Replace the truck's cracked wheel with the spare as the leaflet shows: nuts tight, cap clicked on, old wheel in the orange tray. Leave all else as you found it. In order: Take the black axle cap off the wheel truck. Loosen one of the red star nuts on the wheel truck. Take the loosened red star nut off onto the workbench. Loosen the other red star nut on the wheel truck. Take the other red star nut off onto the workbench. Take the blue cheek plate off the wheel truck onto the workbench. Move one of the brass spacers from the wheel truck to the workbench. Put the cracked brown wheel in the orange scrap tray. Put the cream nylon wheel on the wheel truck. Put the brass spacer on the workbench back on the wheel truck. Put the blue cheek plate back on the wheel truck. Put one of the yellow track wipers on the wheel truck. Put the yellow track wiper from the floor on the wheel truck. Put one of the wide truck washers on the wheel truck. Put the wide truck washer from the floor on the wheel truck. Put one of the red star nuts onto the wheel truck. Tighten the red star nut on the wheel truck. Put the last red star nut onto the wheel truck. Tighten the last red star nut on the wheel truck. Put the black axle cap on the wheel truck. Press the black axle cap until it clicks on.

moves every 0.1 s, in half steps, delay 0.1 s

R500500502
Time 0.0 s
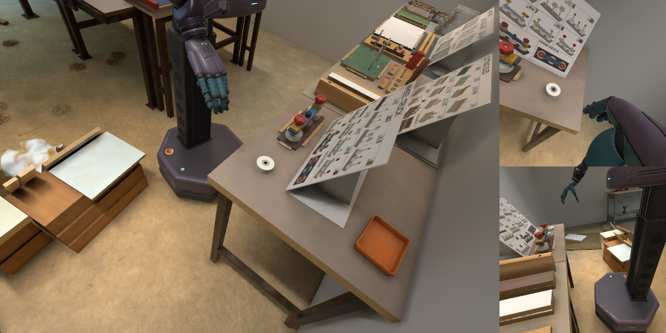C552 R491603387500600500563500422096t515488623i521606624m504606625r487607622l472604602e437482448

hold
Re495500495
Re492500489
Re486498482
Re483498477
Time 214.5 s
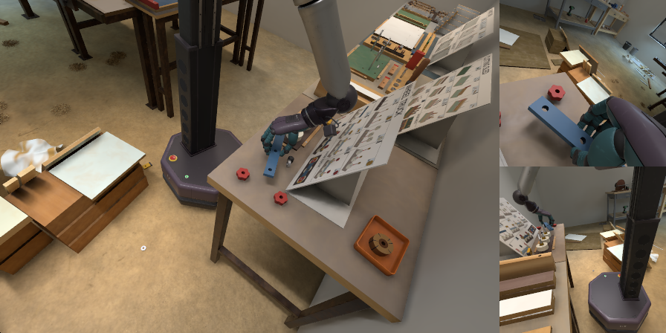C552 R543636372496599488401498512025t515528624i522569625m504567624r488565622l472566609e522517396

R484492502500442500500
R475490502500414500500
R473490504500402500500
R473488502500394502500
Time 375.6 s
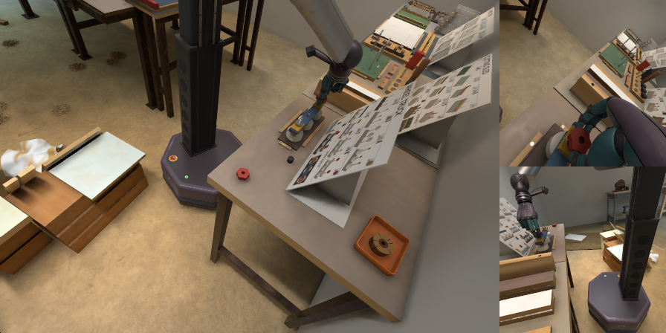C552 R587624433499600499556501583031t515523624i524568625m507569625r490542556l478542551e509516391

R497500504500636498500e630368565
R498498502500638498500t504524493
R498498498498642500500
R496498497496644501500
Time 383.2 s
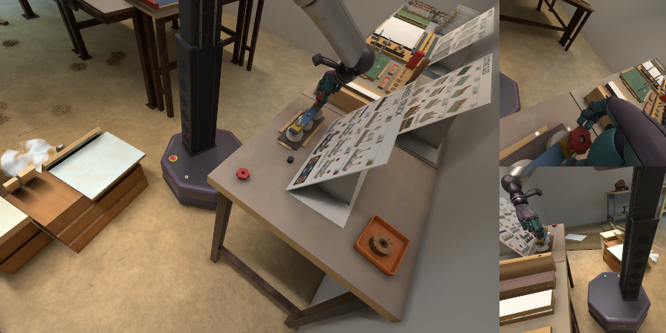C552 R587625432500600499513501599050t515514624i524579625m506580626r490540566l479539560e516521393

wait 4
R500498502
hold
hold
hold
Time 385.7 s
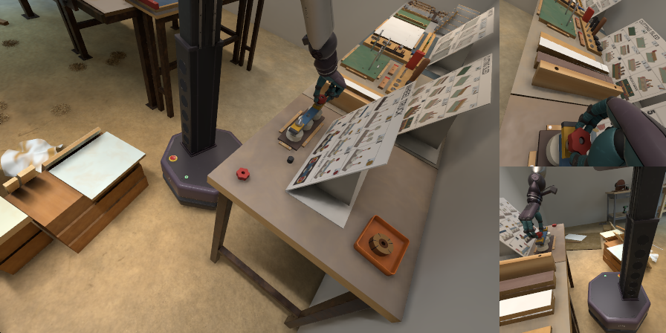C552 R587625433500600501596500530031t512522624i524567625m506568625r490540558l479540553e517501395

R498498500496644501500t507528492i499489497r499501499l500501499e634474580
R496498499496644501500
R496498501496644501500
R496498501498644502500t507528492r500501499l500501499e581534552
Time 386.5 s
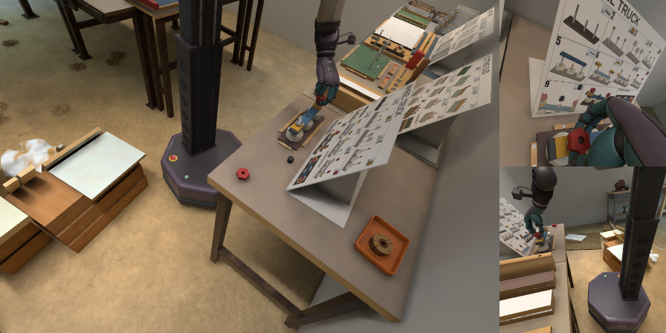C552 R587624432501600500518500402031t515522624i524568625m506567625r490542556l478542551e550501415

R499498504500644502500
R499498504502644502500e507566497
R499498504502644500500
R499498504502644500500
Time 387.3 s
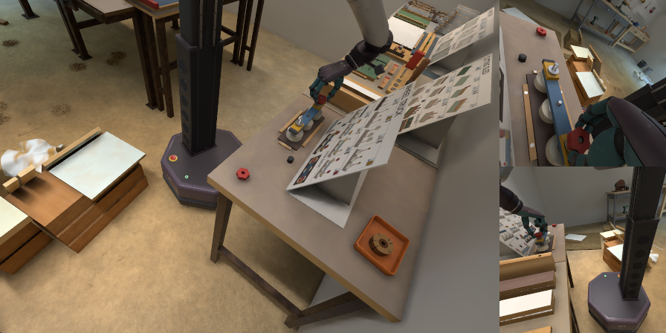C552 R587625433500600499400499495031t516522624i524568626m506568625r490542556l478542551e550520412

R500498500502644498500e421534444
R500498500500646498500
R500498500500646498500
R498498500500646498500
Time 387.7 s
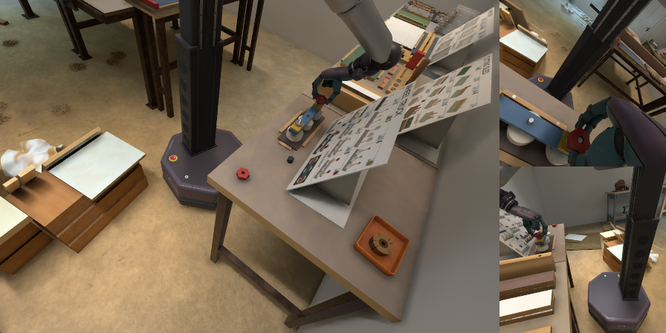C552 R587625433500600499430501571031t516522624i524568626m506568625r490542556l478542551e538525403

R498498500502646498500
R498498500502646498500
R498498500502646498500
R498498500500642498500
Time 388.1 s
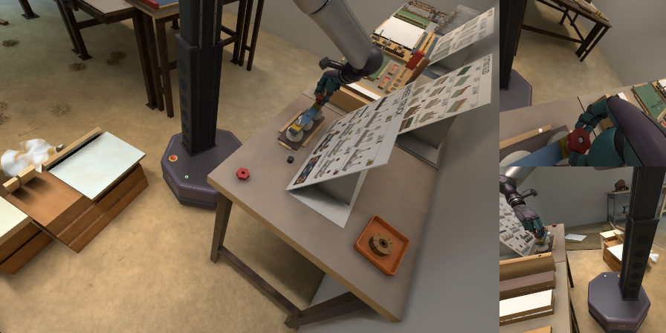C552 R587625433499600499507501600031t514522624i524568625m506568625r490542556l478542551e519525394

R498498500501604496500
R500498498501560496500
Rt510527492m499485495r500501500
hold
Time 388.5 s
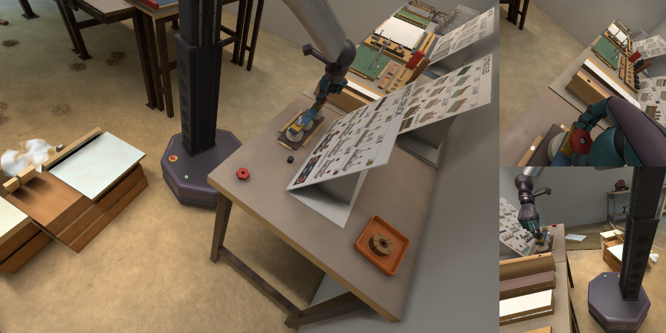C552 R586625433499600500558500582030t511523624i525566625m507570625r490542556l478542551e506519391

R502498498
Rt512527492
Rt507515497i498494499m499491498
R502496498t500501500i500499500m500499500
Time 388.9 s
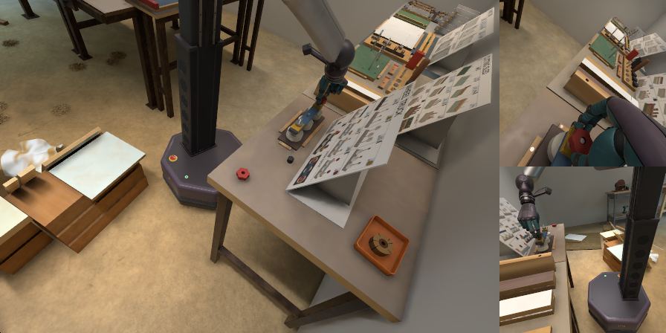C552 R586625433499600500559500581030t512523624i525566625m507570625r490543556l478542551e506519391

Rt499498500i500502500m500502500
Rt499496500i500504500m500504500
Rt501492499i500510499m500509499r500499502l500499501
Rt502490499i499514499m500509499r500497503l500498503
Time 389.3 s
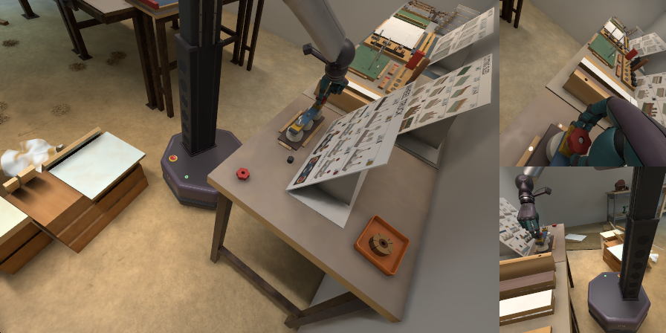C552 R587624433500600500559500580038t511520624i525571626m507574626r490543556l478542551e506519391

Rt503494500i499510500r500498506l501498506
Ri499504500l501499503
Ri500499500r500500503l500500502
Rt501501500i500499500r500500502l500500502
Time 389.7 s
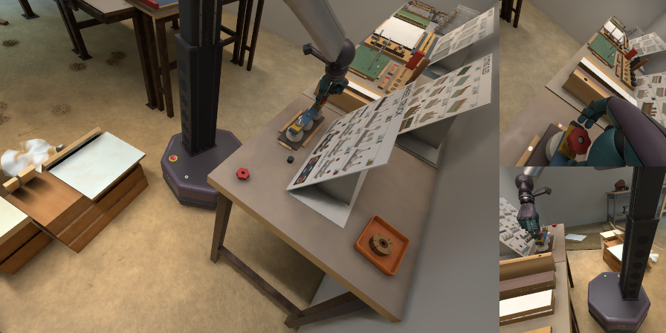C552 R587624433500600500560500580055t514512624i524582625m507581625r490540562l478540556e506518391

R498496502m499499500r500500502
R498490502r500500502
R498482502r500500502l500500502
R498472502r500500502
R496466499500486500500
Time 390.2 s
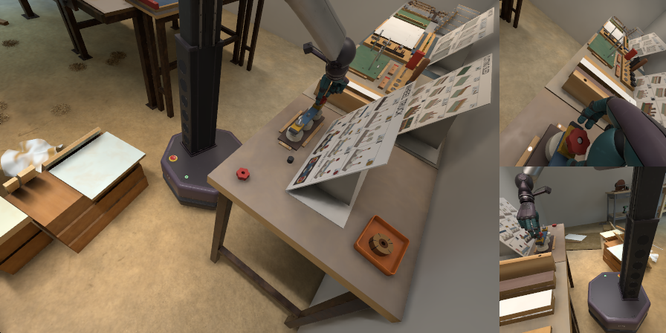C552 R587623433500600500560500580053t515513624i524581625m506581625r490540565l478540558e506517391

R493468495500456500500l501499501
R486472484500424500500
R472478470500394500500
R457482451500376500500
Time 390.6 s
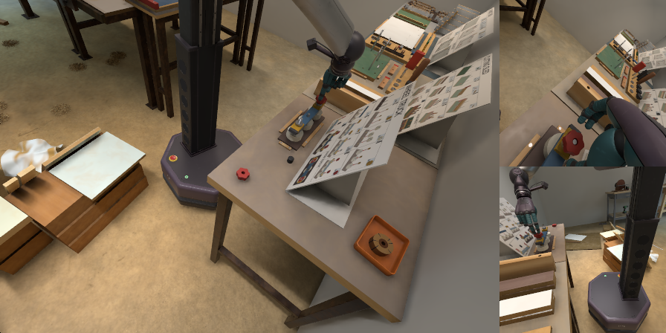C552 R586618432500600499542501591053t515513624i524581625m506581625r490540566l479539560e506518391

R441488435500366500500
R427494419500364502500
R417500405500366502500
R408506396499368504500
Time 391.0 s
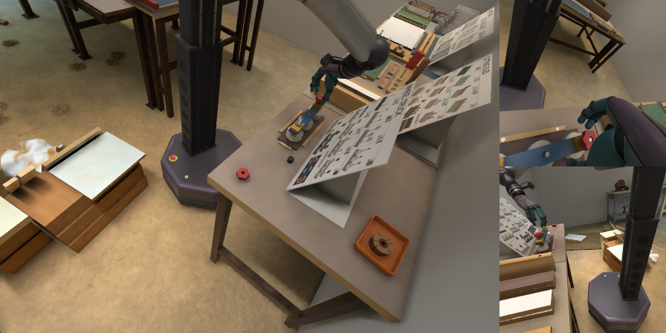C552 R577616422501600499469501595053t515513624i524581625m506581625r490540566l479539560e512520392

R403512389499372504500
R401516387499378504500
R401520387498382502500
R401522389498384502500
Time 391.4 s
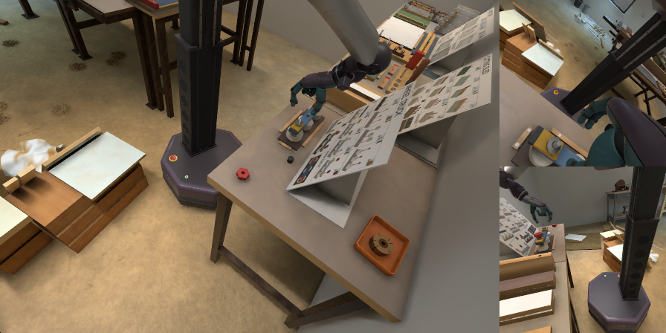C552 R562618404501600500412501548053t515513624i524581625m506581625r490540566l479539560e515517393

R401524389498384502500
R401526389498382502500
R401528389498380502500
R403530391498376502500
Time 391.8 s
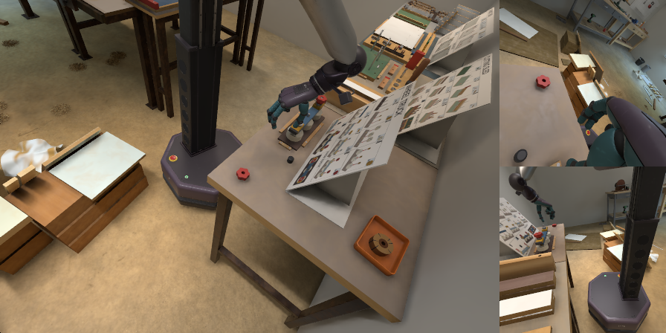C552 R545622385501600500402501483053t515513624i524581625m506581625r490540566l479539560e508510392

R406534393498372502500e417458498
R411536400498368500500e407466501
R420536414498364500500e405478502
R431534431500364500500e400486506
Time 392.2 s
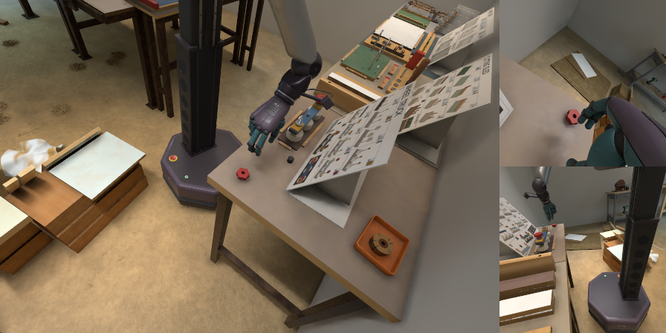C552 R529628366500600500439500421053t515513624i524581625m506581625r490540566l479539560e495503391

R448534452500370500500e392500508
R462530470500384500500e393518511
R476524486500408500500e407526511
R484516496500438500500e430522510
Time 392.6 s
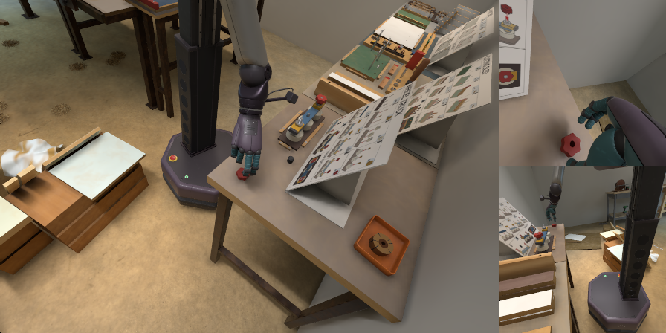C552 R520634355500600500510500400053t515513624i524581625m506581625r490540566l479539560e479502393

R492508501500466500500
hold
hold
hold
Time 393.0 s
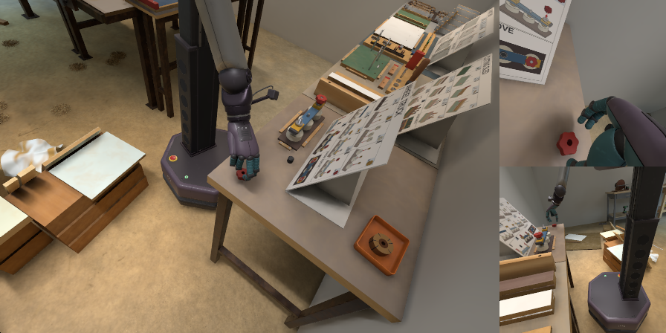C552 R518636354500600500537500407053t515513624i524581625m506581625r490540566l479539560e470504394

hold
hold
R501498504
hold
hold
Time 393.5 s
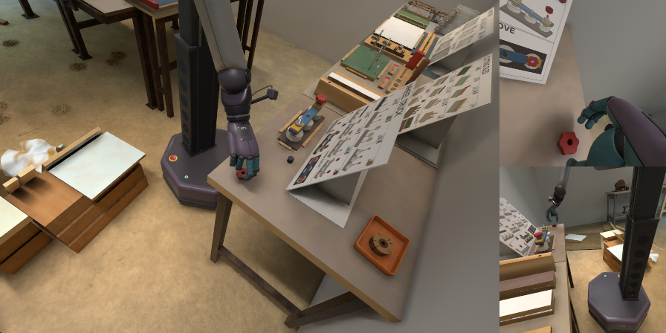C552 R518636355500600500537500407053t515513624i524581625m506581625r490540566l479539560e470505394

hold
R502516500500532500500
R504532501500562500500e561528483
R504542501500580500500e580542479
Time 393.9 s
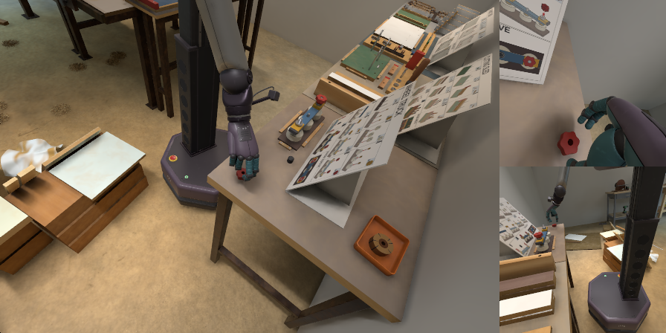C552 R518637355500600500529500404053t515513624i524581625m506581625r490540566l479539560e471505394

R502540502500576502500e571544484
R500532502500552502500
R499524504500528502500
hold
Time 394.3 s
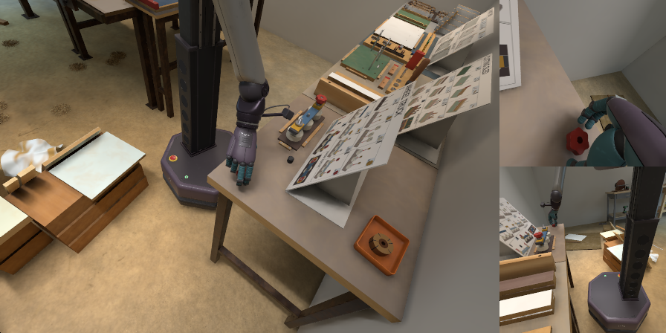C552 R519644354500600500490500401053t515513624i524581625m506581625r490540566l479539560e482511391

hold
hold
hold
Rt500512500i500488500m500489500
hold
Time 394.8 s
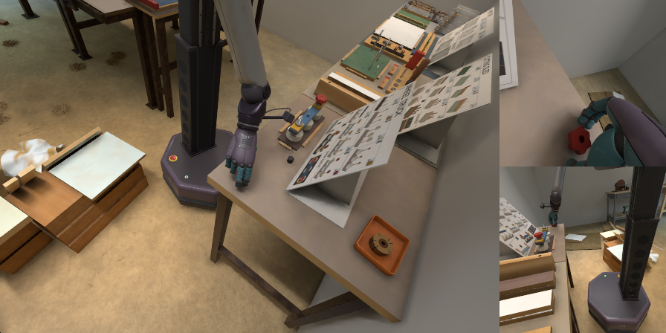C552 R519645355500600500487500401052t515513624i524581625m506580625r490540566l479539560e483513391

Rt500511500i500488500m500488500
Rt500509500i500495500m500495500
Rt501503499i499499499m500499499
Rt502511497i499496498m500496498r500500497l500500498
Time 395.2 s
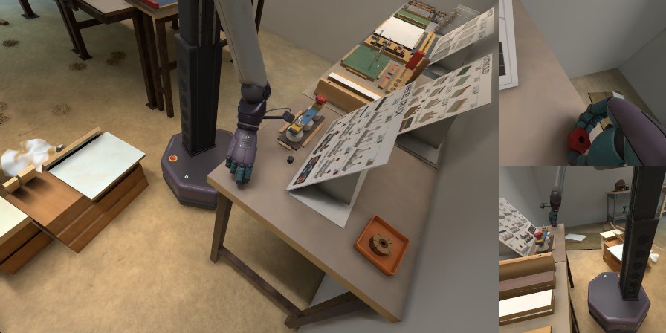C552 R519645354500600500487500401033t514522625i524570626m506570626r490540566l479539560e483513391

Rt502519495i498491498m500492497
Rt501519495i499490498m500491497r500500497l501500497
R500496502t501520495i499488498m500490497r500500497l501501497
R500492502m500490497r500500497
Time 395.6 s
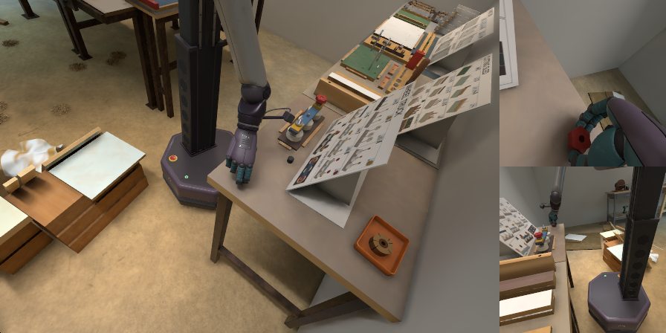C552 R519645355500600500487500401032t515524624i524570625m506570625r490540563l479539557e483513390

R500484502r500500497l500500498
R500478502r500500497l500500498
R502474502500484500500
R503476505500456500500r500501497l500501498
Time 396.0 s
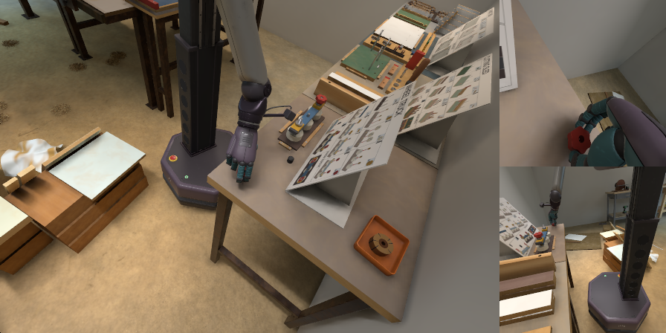C552 R519642355500600500488500401031t515523624i524570626m506570625r490540559l479540554e483511391

R507476509498422500500e440476511
R512474518500396498500e406484519
R521470525500378498500r499501499l500501499e383492527
R529466535500370498500e374512534
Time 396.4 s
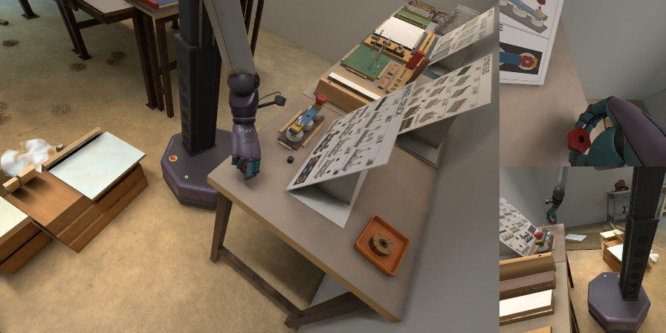C552 R521638356500600500532500405031t515523624i524570626m506569625r490541557l479541552e476507392

R534466543500366500500
R539464548498366500500r500502499l500501499
R543462553498366500500e403572538
R547460555498368498500e444572522
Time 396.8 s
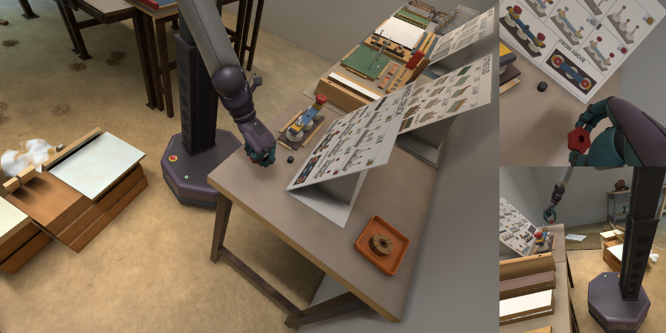C552 R528633363499600500590501456031t515523624i524570626m506569625r490543556l478542551e456510398

R554458560500368498500
R559460565500368498500
R565460568500366498500
R565462568502366500500e595524461
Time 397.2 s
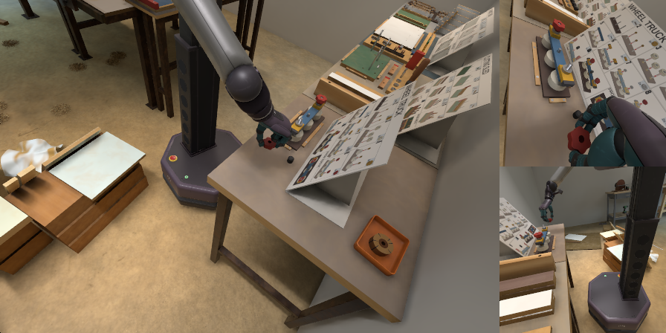C552 R536626373500600499595501531031t515523624i524570626m506569625r490543556l478542551e452520400

R567464570502366500500
R565466570502366500500
R563470568502366500500
R561472566502366500500
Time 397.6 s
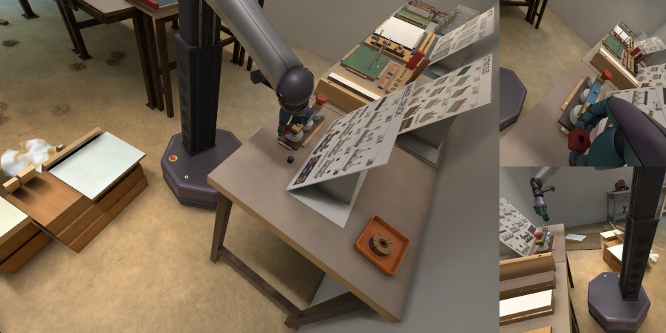C552 R547621384500600499545501589031t515523624i524570626m506569625r490543556l478542551e469522393

R558476561500366500500e651494488
R554480558500368500500
R547486551500368502500
R542490546500366502500e631486515
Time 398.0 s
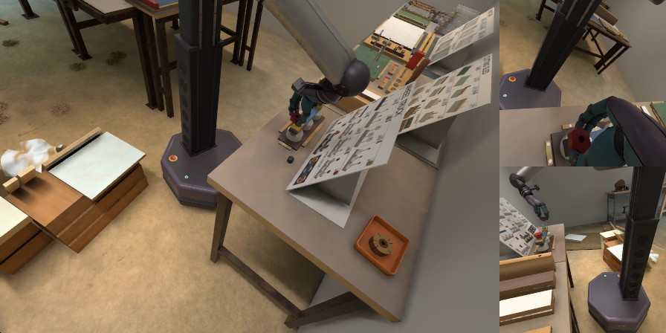C552 R557617394501600499469501595031t515523624i524570626m506569625r490543556l478542551e493521390

R533496537500370502500e615488519
R524500528500376502500e596484522
R516504518500394502500e574484519
R508506511500416502500e550488515
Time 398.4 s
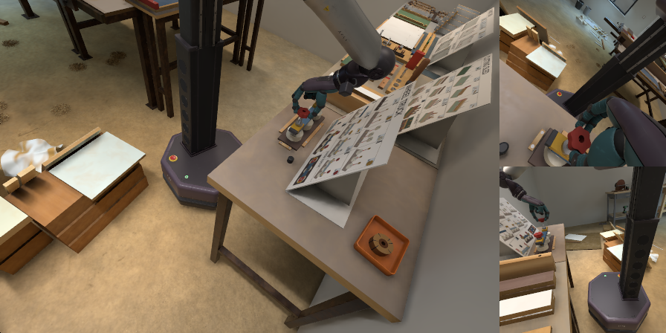C552 R563617399501600500412501548031t515523624i524570626m506569625r490543556l478542551e513518392

R503504507500446500500
R499504504500472500500
hold
hold
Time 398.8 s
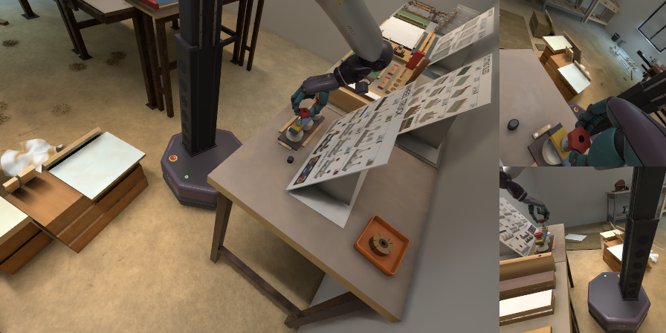C552 R564618400500600500402500518031t515523624i524570626m506569625r490543556l478542551e519516394

hold
hold
hold
R496500499
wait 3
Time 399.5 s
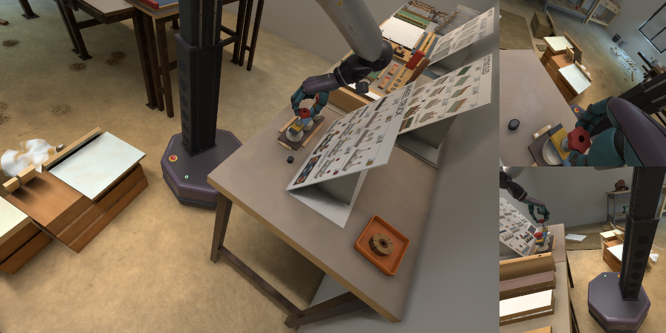C552 R563618400500600500402500518031t515523624i524570626m506569625r490543556l478542551e520516394

hold
R495502503
R495506505
R495510505
R497512504
R498512502
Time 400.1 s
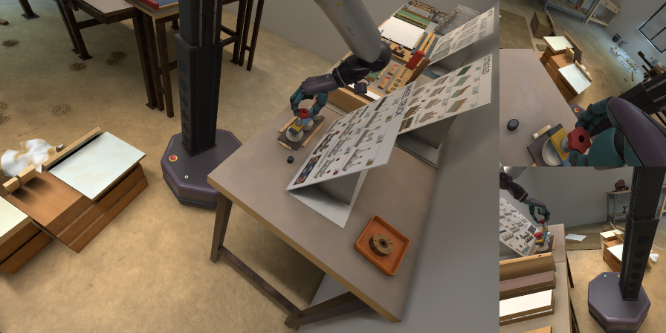C552 R563619401500600500402500518031t515523624i524570626m506569625r490543556l478542551e519517394

R498512500
R498512500
R498514502t502517496i498490498m500492498
R498512502t502514497i498492498m500494498
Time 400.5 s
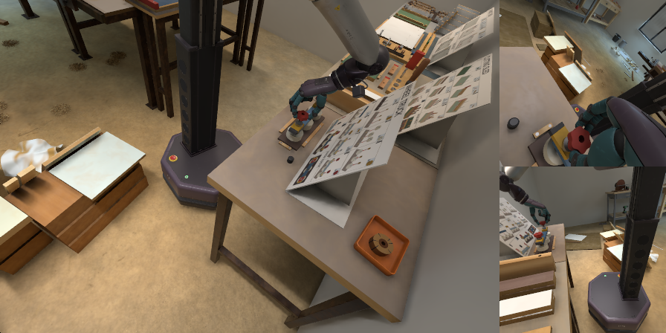C552 R563621401500600500402500518031t515523624i524570626m506569625r490543556l478542551e520518394

R498510502
Rt501514497
hold
hold
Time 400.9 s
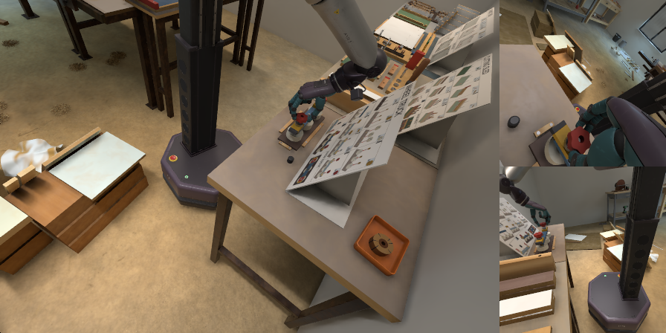C552 R563623401500600500402500518032t516523624i523570625m506569625r490543556l478542551e521519395

hold
R496500499500548500500
R496500499500598500500t500516496e453528487
R496500499500636500500
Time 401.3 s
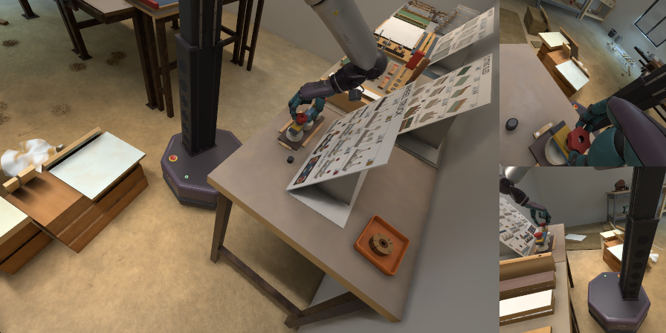C552 R563623401500600499405500531032t515522624i523569625m506569625r490543556l478542551e520520394

R496500501500646500500t501518496i499491498m500493498e408538479
R496500501500650498500t502521495i499490498m500491498
R496498501502650498500t503523494i499489497m500490497
R498498502502652498500e364510490
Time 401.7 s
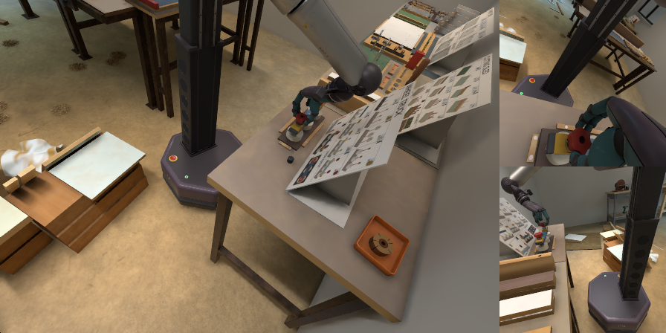C552 R563623401500600499460501592032t513522624i524569625m506569625r490543556l478542551e506525391

R498500502502652498500t505523494
R498498502500652498500
R498498500500650498500
R498498500500646498500e401452514
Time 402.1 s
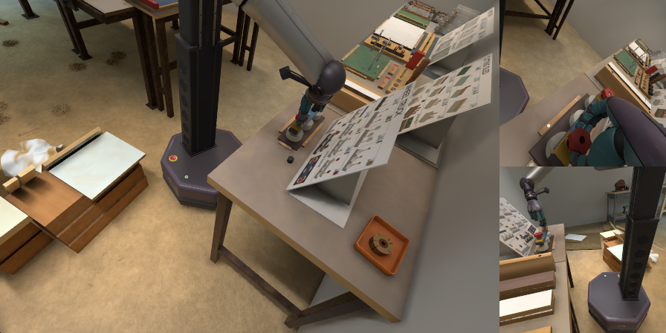C552 R563623401499600499546501589031t513523624i524568625m506569625r490543556l478542551e484525390

R498500502500642498500
R497500504500636498500
R499500506500632498500
R499500506500630498500e672352515
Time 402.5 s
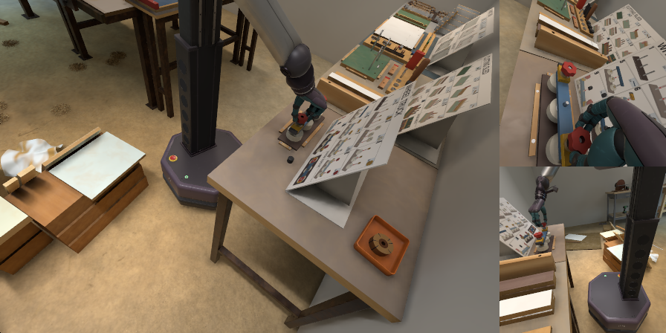C552 R563624401499600500596501527031t514523624i524569625m506570625r490543556l478542551e474513392

R500498502500636498500
R498498500498640500500
R494498497496644501500t508523494i499491498m499490497e672466539
R494498499495644503500
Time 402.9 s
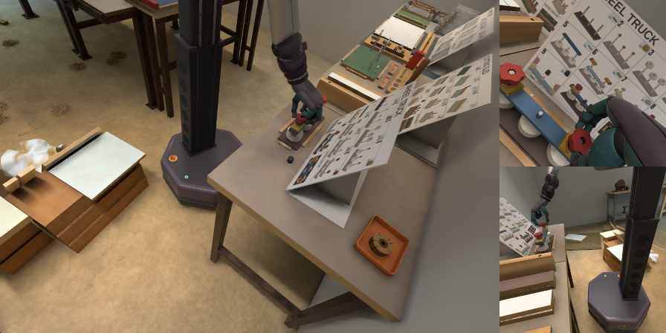C552 R563623401501600502586500450031t512522624i524567625m506569625r490543556l478542551e502492395

R494498499495646503500e622512534
R494500501497648504500
R496500501497650504500e578536521
R495498503499650504500
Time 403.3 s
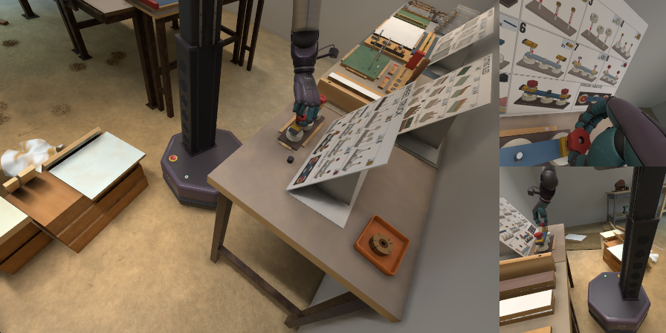C552 R563623400502600500518500402031t516522624i524568625m506568625r490543556l478542551e524493400

R497500504499650504500
R497500504502650502500t502524493m500492497e519556495
R497500504502652502500
R495500503502652500500
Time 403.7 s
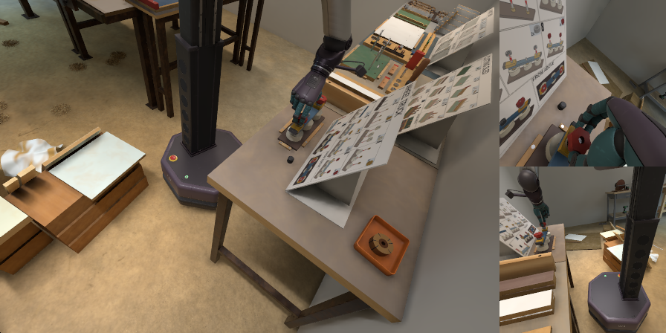C552 R563624400501600499436500423031t515522624i524568625m506569625r490543556l478542551e531500402

R495500503502652500500
R495500503502650500500
R496498501502650500500
R496498501502650500500
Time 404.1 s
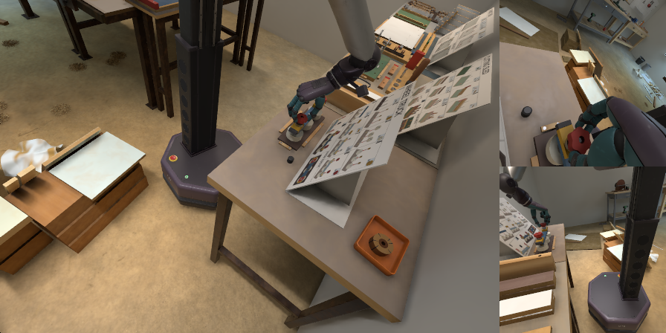C552 R563624400501600499400501501031t515523624i524568625m506569625r490543556l478542551e529509398

R496498501502650500500
R496500501502650500500
R496500501502652500500
R498498502502652498500
